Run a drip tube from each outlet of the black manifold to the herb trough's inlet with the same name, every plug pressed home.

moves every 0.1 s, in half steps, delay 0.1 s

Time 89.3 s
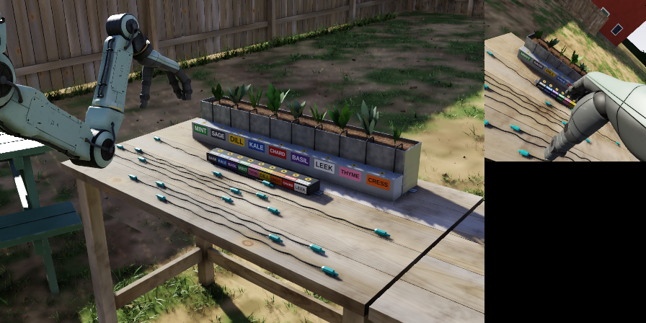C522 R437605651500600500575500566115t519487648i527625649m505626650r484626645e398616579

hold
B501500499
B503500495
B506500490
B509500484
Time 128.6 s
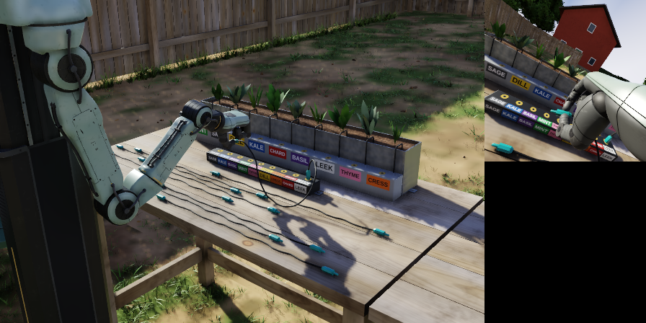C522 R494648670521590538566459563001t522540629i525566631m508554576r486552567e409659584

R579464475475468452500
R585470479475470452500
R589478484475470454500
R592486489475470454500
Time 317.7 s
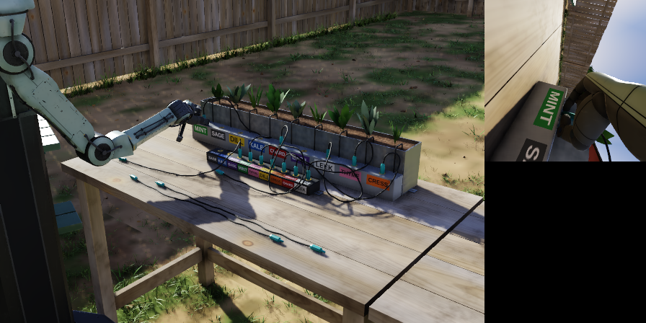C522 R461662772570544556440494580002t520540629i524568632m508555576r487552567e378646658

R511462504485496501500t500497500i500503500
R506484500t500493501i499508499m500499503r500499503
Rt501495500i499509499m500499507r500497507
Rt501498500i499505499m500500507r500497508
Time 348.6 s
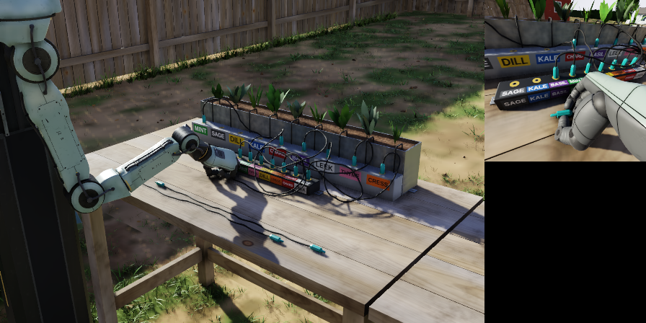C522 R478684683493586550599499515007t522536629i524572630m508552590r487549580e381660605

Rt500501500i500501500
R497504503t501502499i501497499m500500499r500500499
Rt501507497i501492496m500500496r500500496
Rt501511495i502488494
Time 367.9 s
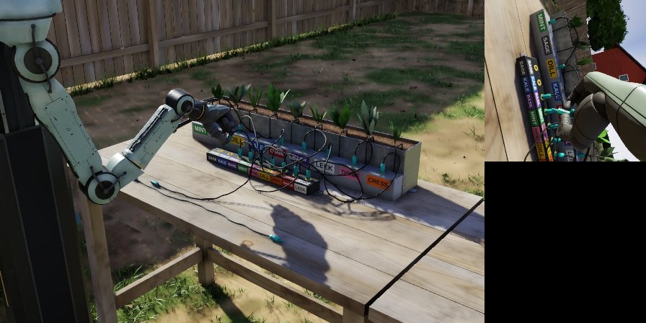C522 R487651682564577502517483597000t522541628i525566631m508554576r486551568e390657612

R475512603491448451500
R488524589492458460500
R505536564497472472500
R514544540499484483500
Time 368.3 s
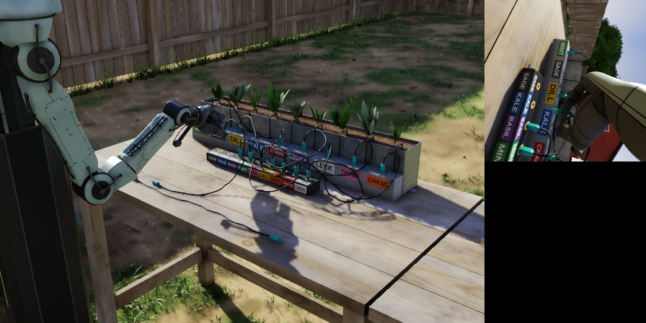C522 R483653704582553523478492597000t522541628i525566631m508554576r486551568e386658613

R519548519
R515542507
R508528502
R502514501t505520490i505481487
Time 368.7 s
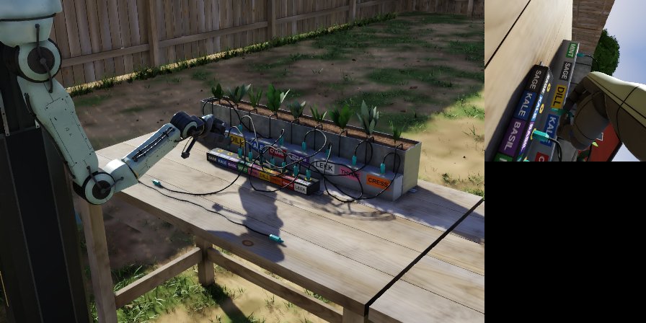C522 R487662708583549527473494596000t522541628i525566631m508554576r486551568e386658613

Rt504516493i503484490m500501499r500501499
Rt504511495i503488493m500501498r500501498
Rt503509496i502490494m500500499r500501499
Ri500489493
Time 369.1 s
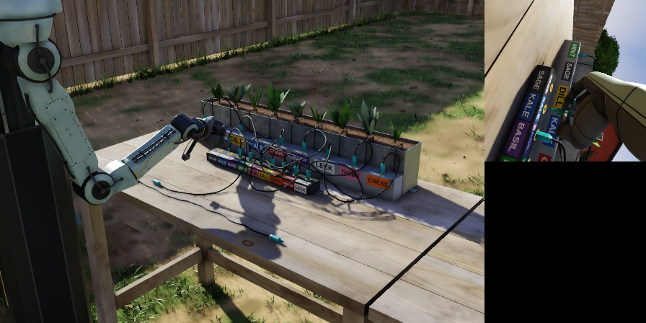C522 R487663708583549527473494596001t523540629i528566631m508555574r486552566e386658613

R500500500r500500501
hold
hold
hold
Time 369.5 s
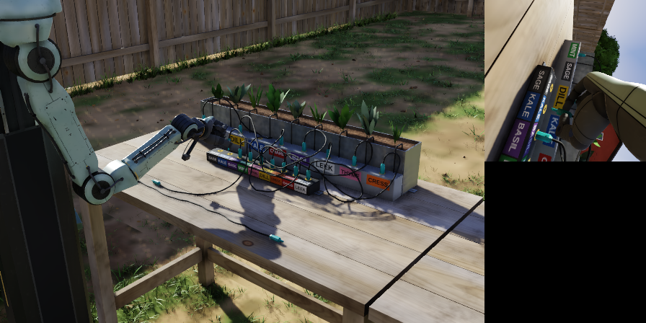C522 R487663708583549527473494596001t523540628i525566631m508554575r486552567e386658613

hold
hold
R500510500494498492500
R502518501490498484500
R502518501494500487500
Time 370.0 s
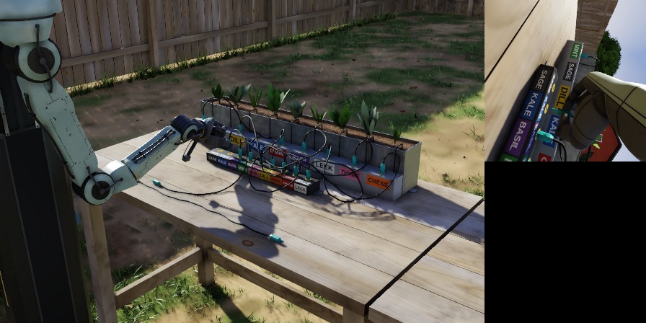C522 R487665708585546526472498596001t523540628i525566631m508554575r486552567e386658613

R500514500
R499512497
R499510497
R500506500
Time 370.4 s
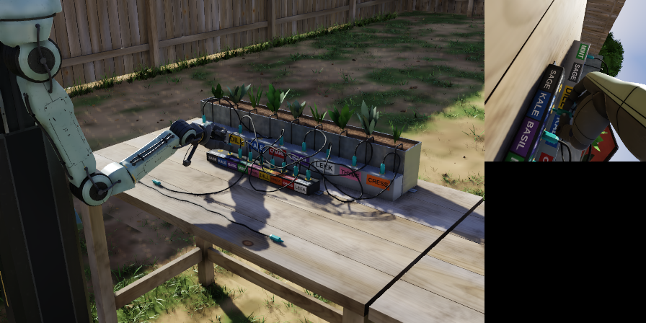C522 R487667708587543525472500596001t523540628i525566631m508554575r486552567e384658612

Rt503512495i502488492m500500501
Rt503514494i502486491
Rt504516493i503484490
Rt504521490i503479486
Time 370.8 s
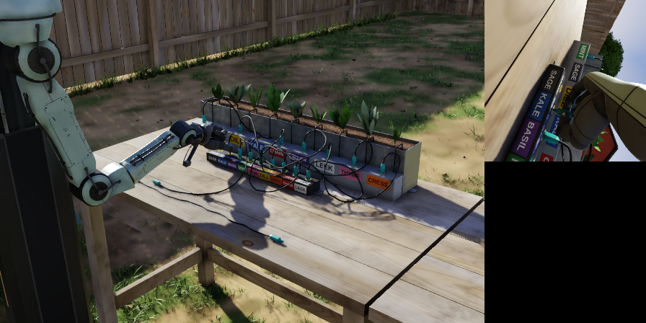C522 R487667708587543525472500596001t523541628i527567632m508554575r486552567e384658612

Rt505525486i504475481
R501504498
R500514500502500501500t505526485i506475481
R499526497504500501500
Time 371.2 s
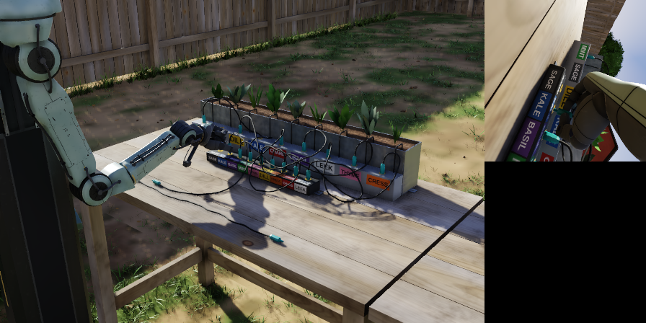C522 R487668708587543525472500596000t523541628i525566631m508554575r486552567e384658612

R499534497
R498540499
R498548499t505526485
R499548497
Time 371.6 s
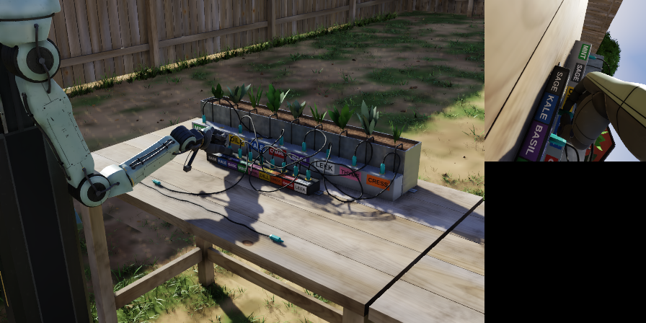C522 R488671708587542526472497596000t521541628i525566631m508554575r486552567e383659612

R498548499
hold
hold
R496522499t506519490i504479487
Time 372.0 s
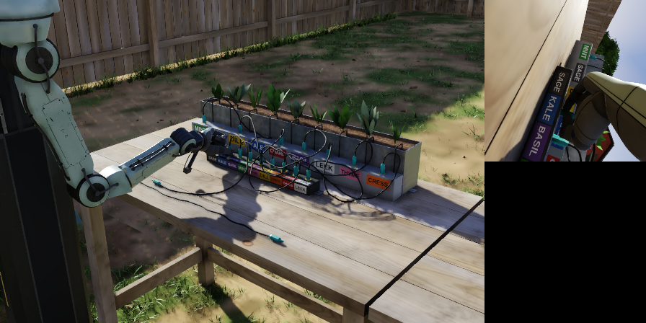C522 R487672708587542526472497596000t517542627i524567631m508554575r486552567e383659611

R496504501t502507497i501492496
R494502500t500499500i500500499
R494502500i500501500
R492500498t500500499
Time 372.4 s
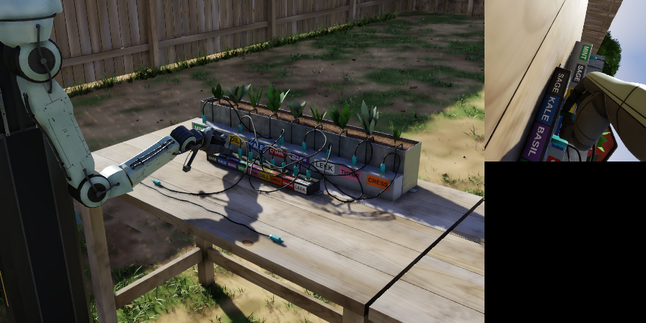C522 R487672708586544526472498596001t517540628i524567632m508554575r486552567e383659611

R490496497t500499500i500501500
R482494496t500497499i499503499
R469488492t502493500i499508499m500499504r500498504
R450472484501502503500t504490503i499511499m500498508r500498506
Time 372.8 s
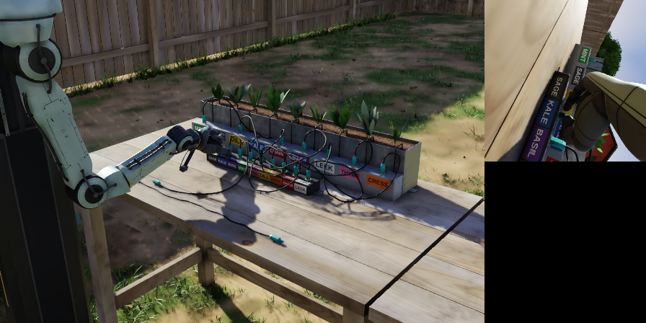C522 R483671707586544526472498596004t517538627i524570631m508554576r486552567e381659610

R438458476502502507500t504489503i499512499m500498509r500499506
R434458464507508525500t503491501i499510500m500499508r500499507
R435464454511514544500t501496499m499500506r500499506
R441478443516522562500t501500499r500498505
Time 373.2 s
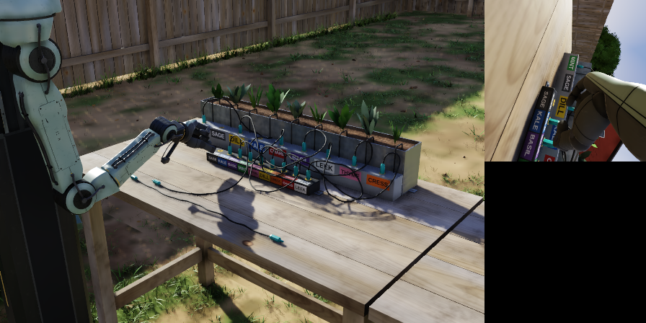C522 R469663701581554524477491597023t521526629i523584631m508552586r486550576e374661605

R445494436520526576500
R445504430520530582500t501501500
R444508425519534586500t500501500m500500501
R443508421518536588500
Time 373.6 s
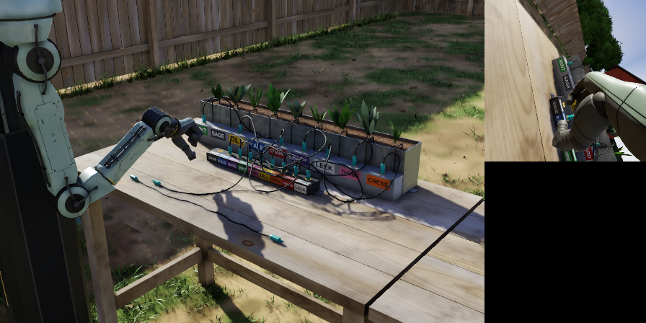C522 R457663688550584522503473596023t522527629i523585631m507552589r486548579e370661601

R442512418516538589500
R440516418514538588500
R440518420510538585500
R445526434507532571500
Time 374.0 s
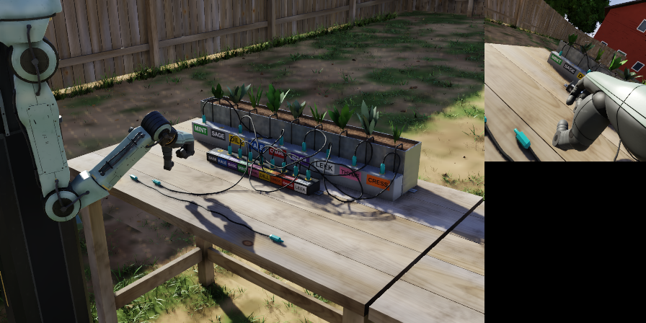C522 R441666671496596528547477585022t522528629i523585631m507552590r486548579e366662597

R456534454504524554500
R470534476500514534500
R483528493498506514500
R494516500499502504500
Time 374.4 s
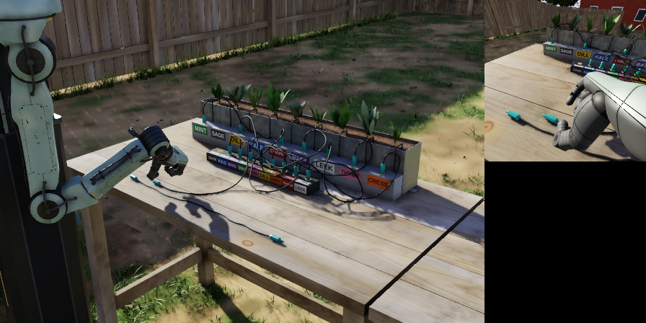C522 R429673660463586535568499574022t522528629i523585631m507552590r486548579e358662594

hold
R500502500
hold
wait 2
R489520515484498505500t500503500i500497500
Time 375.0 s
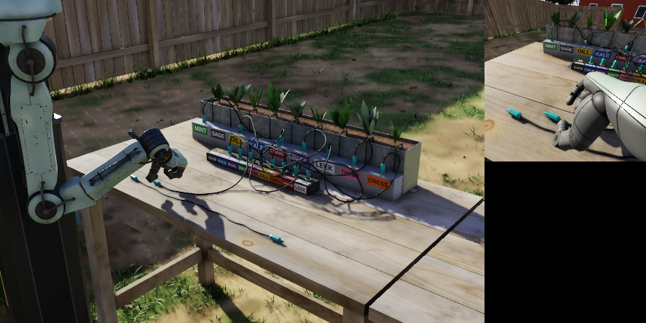C522 R429674660462586535568500573022t522528629i523585631m507552590r486548579e357662594

R477542526470498509500t500505500i500495500
R479542525472498508500i500495500
R489530515482500505500i501495500
R496516507491500501500i501494500
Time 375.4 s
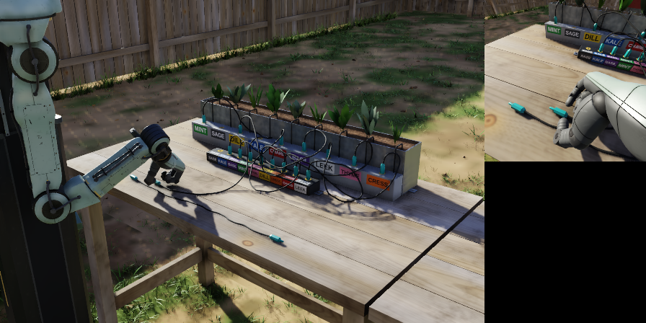C522 R425681664457588520567515573016t522532629i523581631m507552590r486548579e360662594

R497506503t500501500i501494500
R497506501t500502500i500495500
R498506499t500504500i500495500
Rt500504500i500496501
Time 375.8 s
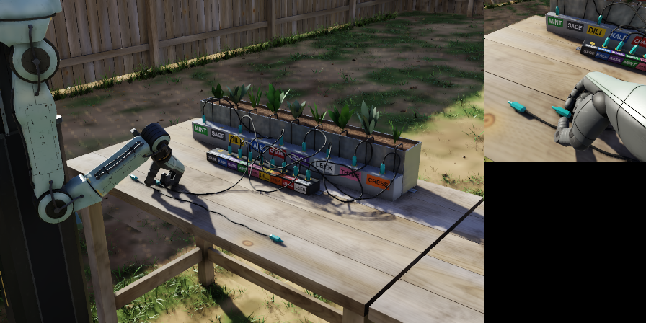C522 R425683665457589517567518572010t522534629i524574630m507552590r486548579e361662594

Rt500504500i500496501
Rt500504500i500496501
Ri500495500
R498502499t500504500i501495500
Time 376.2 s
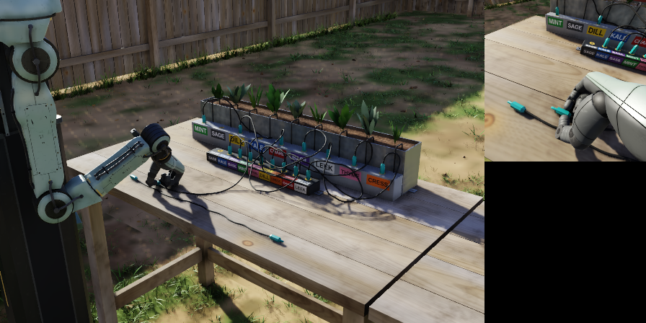C522 R425683665457589517567518572003t522538629i524569631m508552590r486548579e361662594

Rt500501499i500498499
Rt501505497i501496497m500500497r500501498
Rt501509495i501492495m501500496r500500496
Rt502510495i502491495
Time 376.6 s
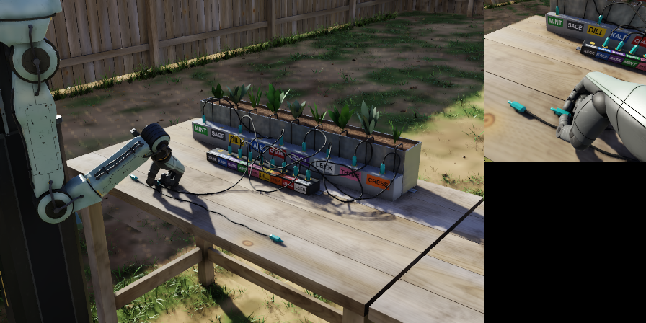C522 R424683665457589517567518572001t522540629i525567630m508552589r486548579e361662594

R499498497t502516492i503485491m500500496r500500497
R499496497t503519490i504482488m500500496r500500497
R500486500t502519491i503482489m500500496r500500497
R502476501t501515493i502485491m500500496r500501497
